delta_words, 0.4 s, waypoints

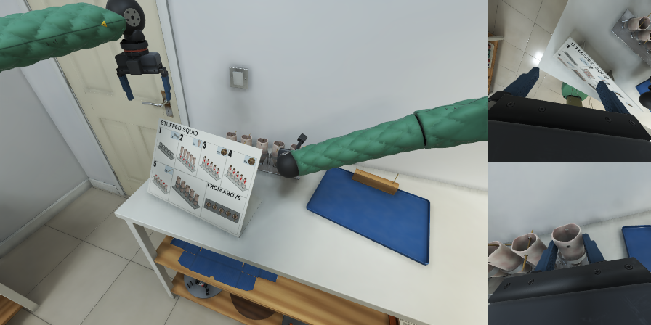R 213 531 713, 31 41 86, 94 0 -34, 48. L -298 265 654, 0 100 0, 100 0 0, 110. Base. Camera 639, 0 63 77, 100 0 0

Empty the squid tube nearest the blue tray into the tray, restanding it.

R up 5 close 13 L right 0 tipaway 0 B500500500
